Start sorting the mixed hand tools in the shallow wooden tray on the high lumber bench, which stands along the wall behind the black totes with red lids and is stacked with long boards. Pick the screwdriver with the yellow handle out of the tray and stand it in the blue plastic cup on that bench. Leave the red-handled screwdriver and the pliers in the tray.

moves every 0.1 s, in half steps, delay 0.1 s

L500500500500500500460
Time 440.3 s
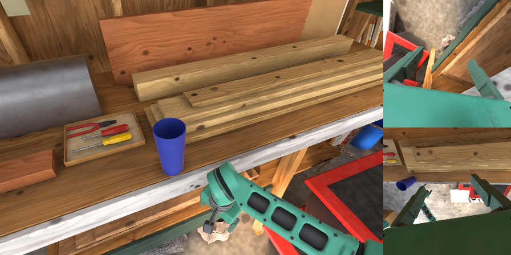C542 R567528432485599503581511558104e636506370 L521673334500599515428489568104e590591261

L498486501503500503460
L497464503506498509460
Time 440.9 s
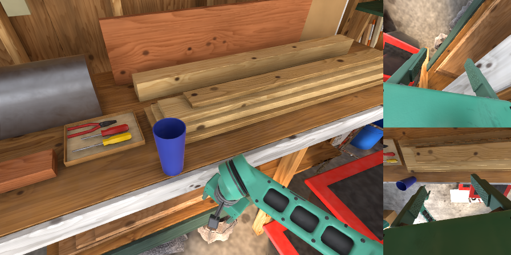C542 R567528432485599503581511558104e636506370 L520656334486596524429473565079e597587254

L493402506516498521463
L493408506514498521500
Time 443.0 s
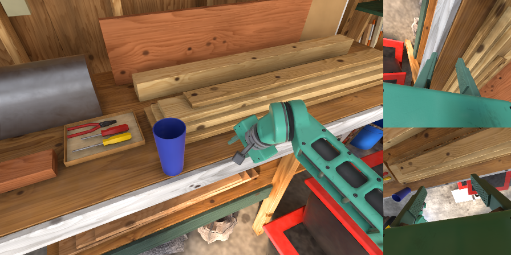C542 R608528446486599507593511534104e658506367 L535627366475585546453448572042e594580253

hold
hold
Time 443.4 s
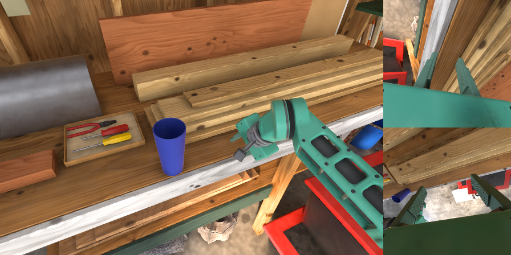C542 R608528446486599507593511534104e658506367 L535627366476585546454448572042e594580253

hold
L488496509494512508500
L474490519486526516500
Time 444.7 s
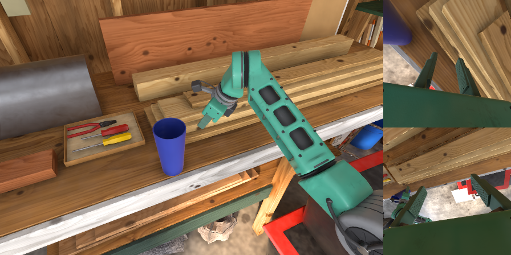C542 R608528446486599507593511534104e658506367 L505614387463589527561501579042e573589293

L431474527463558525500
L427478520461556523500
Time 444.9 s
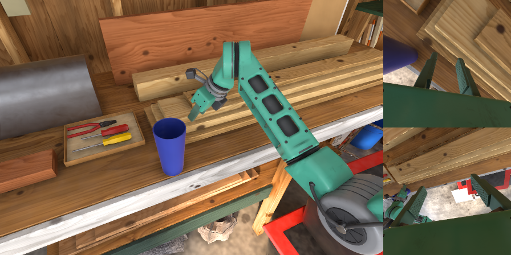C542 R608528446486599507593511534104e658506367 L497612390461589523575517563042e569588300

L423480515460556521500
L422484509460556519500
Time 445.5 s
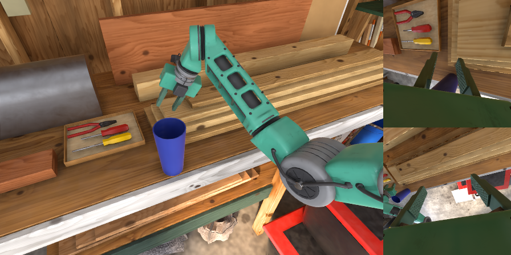C542 R608528446486599507593511534104e658506367 L474609392454588509589546500042e556582315

L424530496455554508500
L426538493454554506500
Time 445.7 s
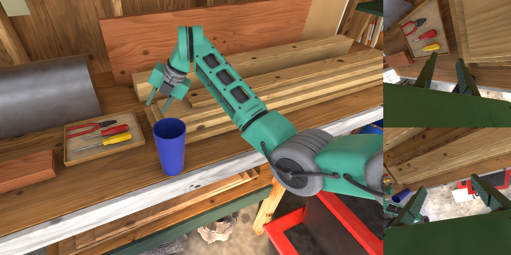C542 R608528446486599507593511534104e658506367 L463612392452588503583546468042e551580319

L431544492453554502500
L435544491452552501500
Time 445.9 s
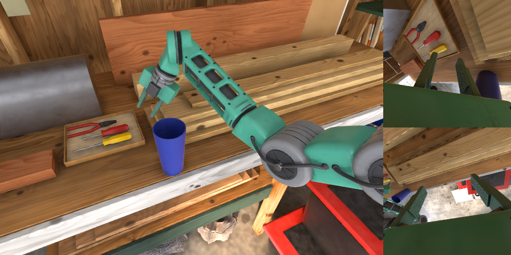C542 R608528446486599507593511534104e658506367 L458615391451587498576541450042e547578322

L444546491454548498500
L451544488458544497500
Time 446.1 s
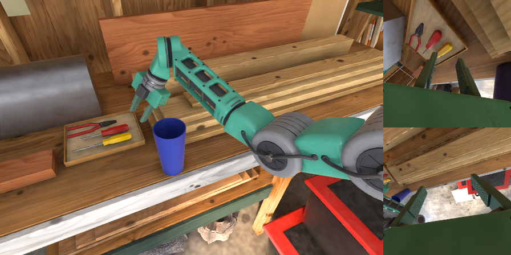C542 R608528446486599507593511534104e658506367 L450621390451587490562527426042e543575326

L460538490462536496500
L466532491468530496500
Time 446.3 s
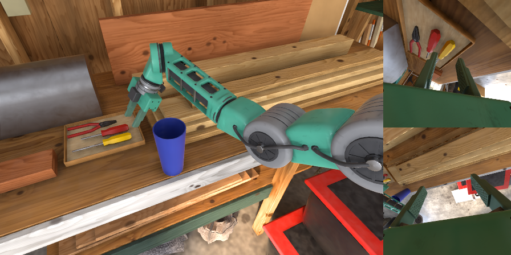C542 R608528446486599507593511534104e658506367 L446624389450586486553517417042e540572329

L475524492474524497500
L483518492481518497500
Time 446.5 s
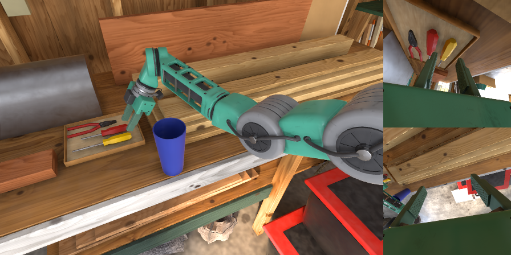C542 R608528446486599507593511534104e658506367 L442627388450585482545507411042e537570331

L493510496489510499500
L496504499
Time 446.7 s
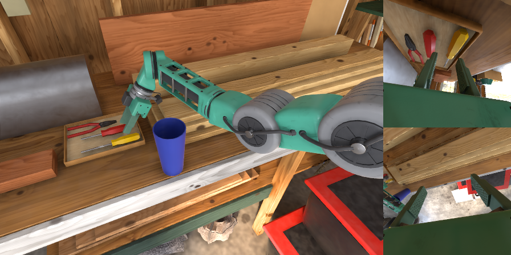C542 R608528446486599507593511534104e658506367 L441629388450584479539500408042e536569332

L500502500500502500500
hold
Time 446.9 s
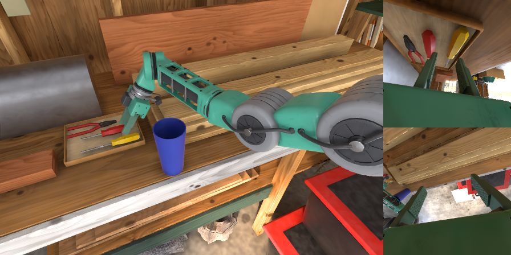C542 R608528446486599507593511534104e658506367 L441629388450584479539500408042e536569331

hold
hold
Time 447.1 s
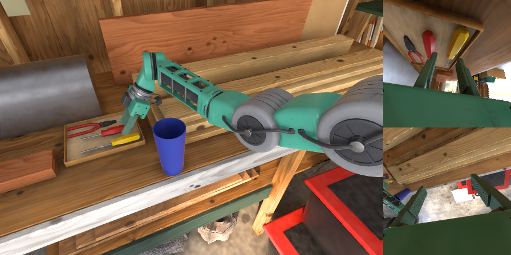C542 R608528446486599507593511534104e658506367 L441629388450584479538500408042e536569331

L506506498
L512512499500498500500
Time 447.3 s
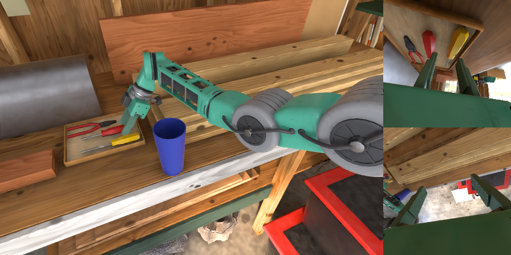C542 R608528446486599507593511534104e658506367 L441629388450584479538500408042e537569331

L518520497
L520522497
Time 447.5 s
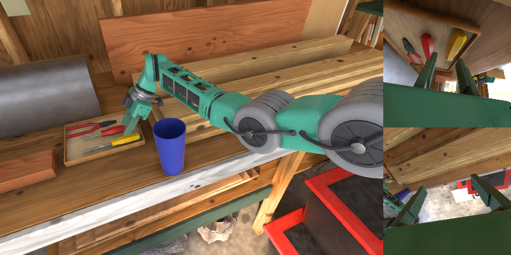C542 R608528446486599507593511534104e658506367 L443631387450584479539500408042e538570331

L514524498
L505524503
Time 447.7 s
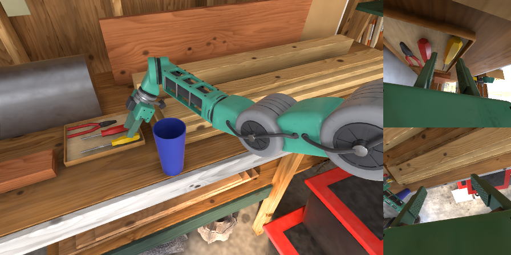C542 R609528446486599507593511534104e658506367 L445635387450584479539500408042e539571330

L499514511
L495504514
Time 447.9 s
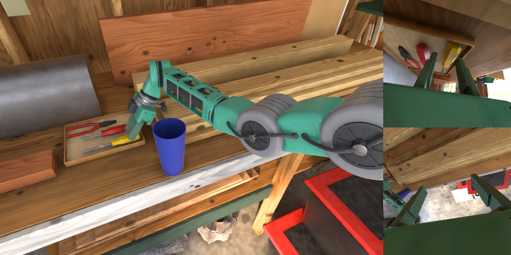C542 R608528446486599507593511534104e658506367 L445636388450584479539500408042e538571331

L496500509
L501506498
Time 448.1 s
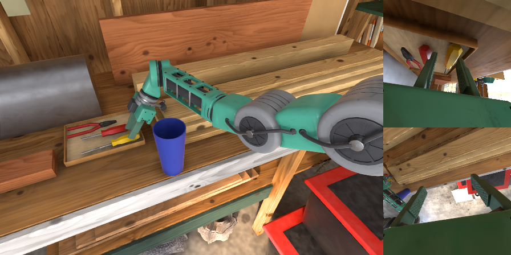C542 R608528446486599507593511534104e658506367 L444636389450584479539500408042e538570332

L504512493
L502514493
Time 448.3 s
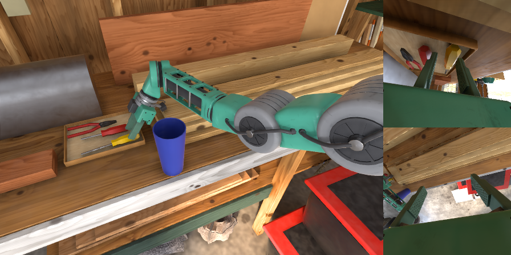C542 R608528446486599507593511534104e658506367 L445637388450584479539500408042e538570331

L501514496
L501514498
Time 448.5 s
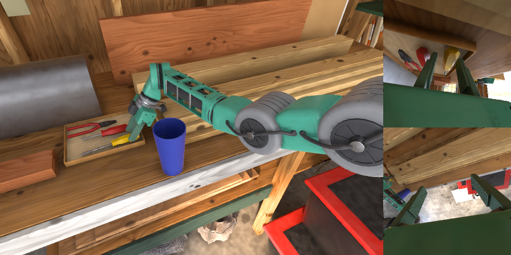C542 R608528446486599507593511534104e658506367 L445639388450584479539500408042e538571331

L500510500
hold
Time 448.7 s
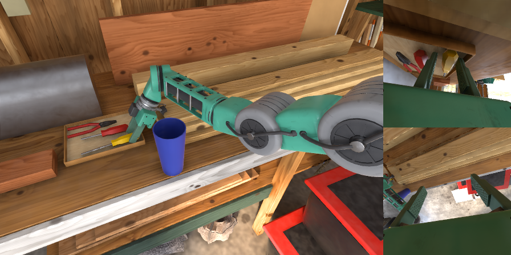C542 R608528446486599507593511534104e658506367 L445640388450584479539500408042e538571331

hold
L500500500
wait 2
L500500500500498500460
L500500500500498500460
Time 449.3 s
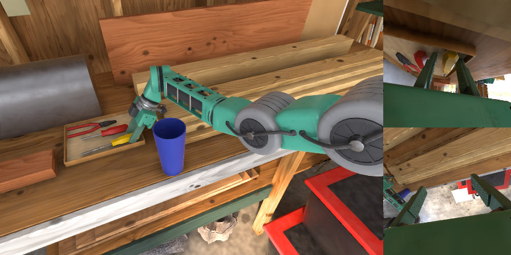C542 R608528446486599507593511534104e658506367 L445640388450584479539500408042e538571331

L500500500500500500460
hold
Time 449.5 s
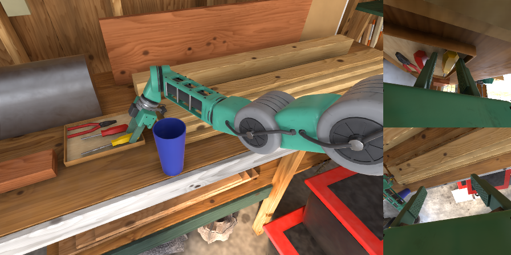C542 R608528446486599507593511534104e658506367 L445640388450584478540500408035e538570331

L500500500500500500465
hold
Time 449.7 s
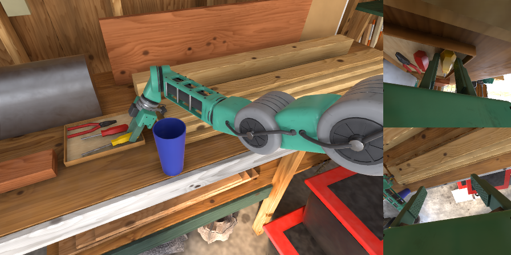C542 R608528446486599507593511534104e658506367 L445640388450584478540500408030e538571331

hold
hold
